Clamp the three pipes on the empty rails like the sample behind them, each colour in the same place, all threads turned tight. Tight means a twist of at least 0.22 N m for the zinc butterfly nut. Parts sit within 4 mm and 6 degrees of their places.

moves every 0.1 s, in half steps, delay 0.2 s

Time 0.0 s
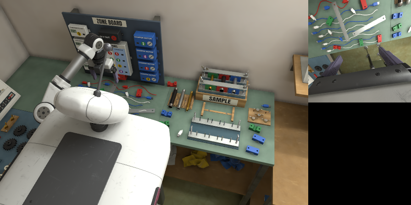C550 R420720477500600500596500471110e371698410

hold
R508508500500496500500e501490494
R518518500500490500460e505474487
R535536499500480500460e508472491
R551552500500470500460e508484502
R563564500500462500460
R567566499500460500473
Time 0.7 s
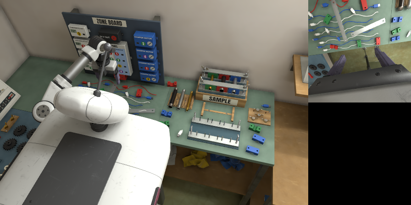C550 R428728477500600500599500487066e372694409

R570566497500460500500
R570566497500460500500
R567562499500460498500e518510542
R567554501500460498500e515526550
R567550499500460498500e521520551
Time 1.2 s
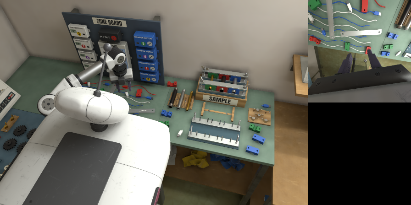C550 R444743477500600500598500519046e376694417

R569548499500460500500e527512550
R569550499500460500500e528526556
R569550499500460500500e530528557
R567550499500460500500e535514552
R567548499500460500500
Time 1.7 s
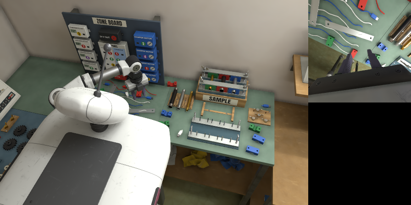C550 R462756476500600500585500552046e383700431

R569548499502460500500
R569548499502460500500
R567550499500460500500
R567550499500460498500
R565550499500462498500
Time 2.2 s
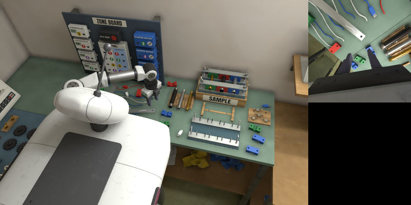C550 R479769476499600500562501579046e395700443

R559546499500464500500
R547540499500472500500
R533532500502480500500
R516520501502490498500
R506508501500496498500
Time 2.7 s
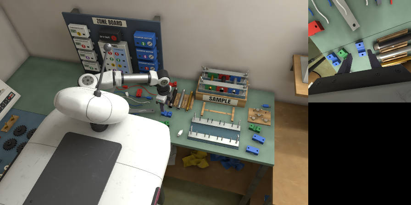C550 R493780476499600500538500593046e407703453

R500500500
hold
hold
R500506500
R500518500
R500532498
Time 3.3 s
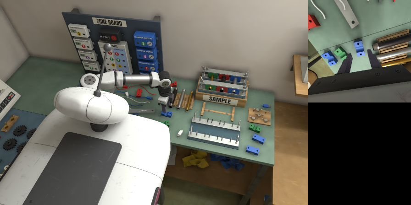C550 R493781476500600500536500593046e407703453

R502542498
R500546498
R500544500
R500534500
R500524500500500502500
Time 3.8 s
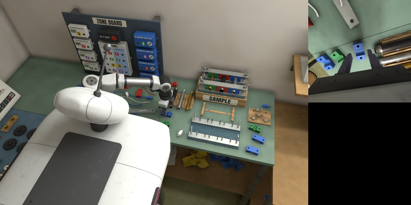C550 R494790475500600500536500593046e408708455

R500514500
hold
R500500500
R500498500500500500460
R500500500500500500460
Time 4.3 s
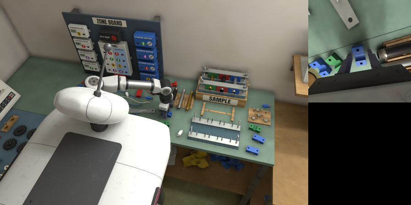C550 R494795475499600500536500593046e409710456

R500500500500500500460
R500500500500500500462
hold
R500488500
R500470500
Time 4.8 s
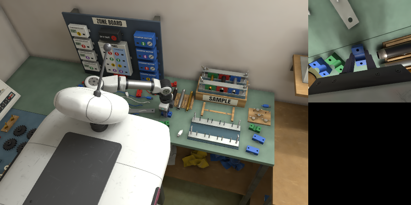C550 R494795475499600500536500593030e409710456

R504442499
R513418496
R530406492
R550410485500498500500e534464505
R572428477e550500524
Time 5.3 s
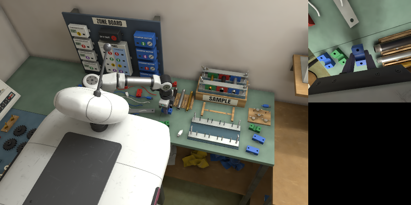C550 R495782475499600500536500593030e410702454

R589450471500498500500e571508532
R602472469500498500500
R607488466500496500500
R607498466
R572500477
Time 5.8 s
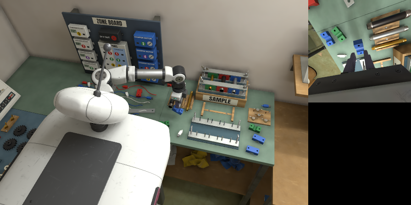C550 R516767468499600500535500594010e429701461

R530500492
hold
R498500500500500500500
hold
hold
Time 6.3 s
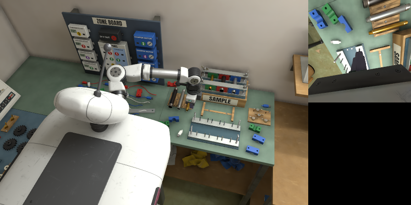C550 R528767464499600500533500594000e438701462

R486506497500496500500
R471516494500492500539
R449528492500486500500
R433538487500482500500
R420544484500480500500
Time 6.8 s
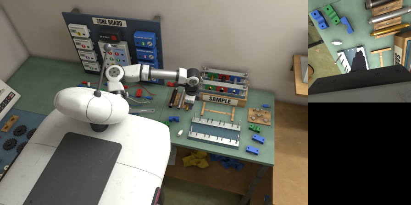C550 R525769463499600500530501595000e433701462

R414544483500478498500
R407536484500476500500
R407528484500476500500
R418524484500478500500
R431522486500480500500
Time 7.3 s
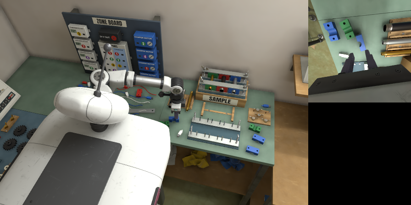C550 R503779460500600500511500599039e412702455

R451520490500486500500
R471516494500492500500
R486508497
hold
R500500500
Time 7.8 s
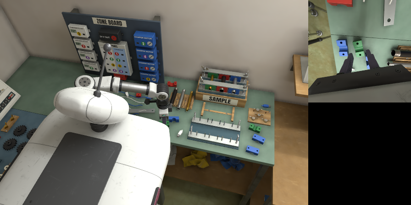C550 R489784457500600500498500600039e401703449

hold
R500502500
R500514500500502502500
R500526500498504502500
R500536500498504500500
R500540500
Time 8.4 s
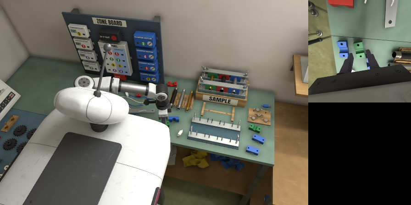C550 R489786457499600500499500600039e402704450

R500536498
R500526498
R500514500
hold
hold
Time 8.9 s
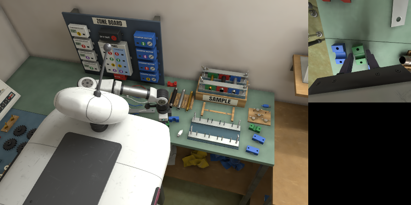C550 R489795457500600499500501600039e403708452

R500500500500502500461
hold
hold
hold
hold
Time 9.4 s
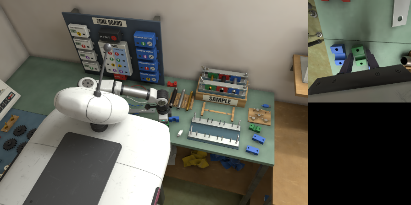C550 R489795457500600499501501600030e403708452

hold
R500496500
R502480500
R504458499
R514432493500502500500
R527414487500504500500
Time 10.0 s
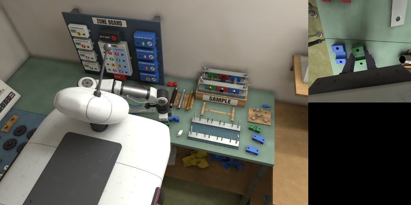C550 R490791457500600499501501600030e402706451

R549412477500508500500e537466509
R569422469500512500500e557498530
R585440460500514500500e577508542
R594456455500516500500e594498541
R599466454500516500500
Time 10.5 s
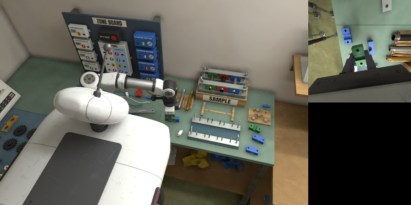C550 R503771450500600500509500600030e413701455

R601472453500516500500
R601482453500516500500
R599496452500518500500
R585522460500516498500
R565542470500512498500
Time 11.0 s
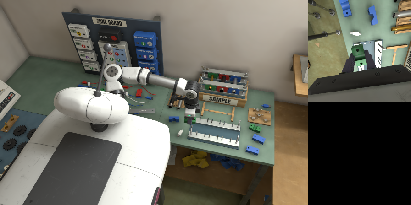C550 R528765438499600500524501597030e442698462

R536548483
R516538493
R502520498
hold
hold
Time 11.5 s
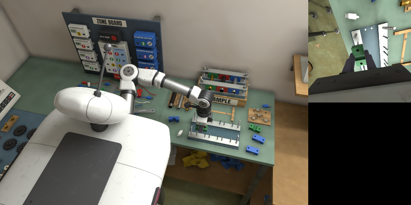C550 R538774433499600500529500596030e453702463

R500500500
R500502500
R502508498
R505516497500502498500
R505520497
R500522498
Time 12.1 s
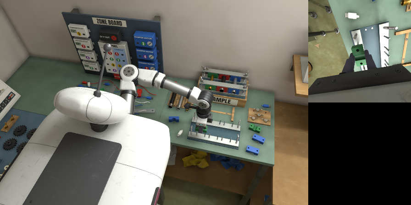C550 R538776433500600500529500596030e453703464

R500520500
R500518500
R500516500
R500518500
R500524500
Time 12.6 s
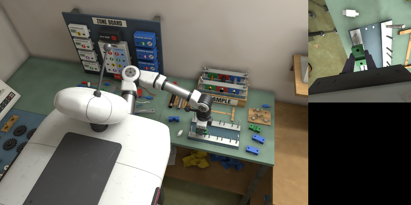C550 R538781433500600500529500596030e454705464

R500528500
R500532500
R500530500
R500524500
R500516500
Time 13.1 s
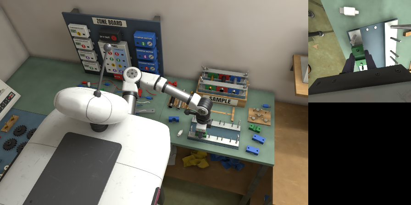C550 R538788433500600500529500596030e455709465

hold
hold
R500502500500498500510
R500502500500498500508
R500502500500500500500
hold
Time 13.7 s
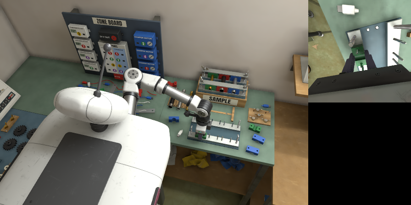C550 R538790433500600500529500596030e456709465

hold
hold
R500496500
R500482500
R500462500
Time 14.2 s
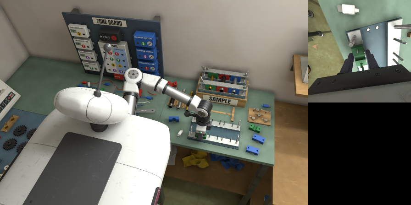C550 R538790433500600500529500596038e456710465

R498434502502504500500
R491414506504510501500
R476406518512528500500e463458489
R457416530520546502535e450482494
R443446542527562505500e442496497
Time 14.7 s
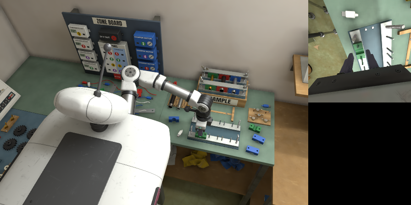C550 R537775434500600502534498594038e451701463

R433478550533572510500
R429504551536578515500
R429518551535578519500e433494487
R429528551536574525500e436522495
R429530551535570529500e438520492
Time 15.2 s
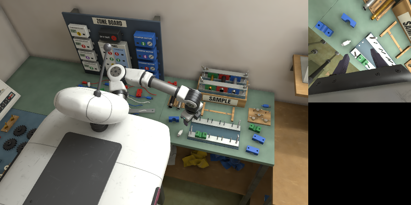C550 R521767445502596528581481556073e434699461

R436530545533564531500
R446528538529554528500
R462528525520538520500
R477524516511522514500e484514501
R489514506505510507500e491522504
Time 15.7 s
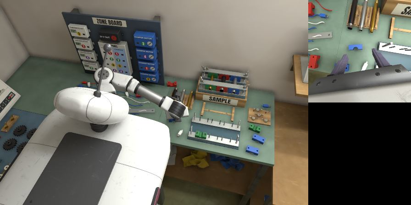C550 R506774457504585553600496500073e422699458

hold
R500500500
hold
R502506500
R502532502
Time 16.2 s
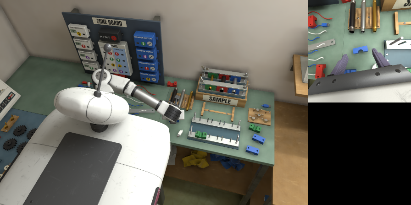C550 R503777458504583556600500493073e420702459

R503558507
R501564516500498500500
R502550523
R500534520
R501526516
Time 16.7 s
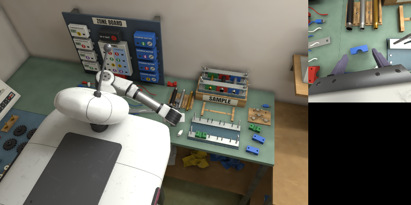C550 R504788461503583556600500494073e423708461

R500518512
R500510508500500500460
R499504504500500500460
R500502500500500500460
hold
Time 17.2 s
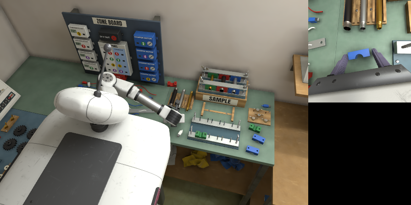C550 R504793464503583556600500494073e423710462

hold
R500500500500500500460
R500496500500500500490
R500480500500500500490
R500462500498500498490
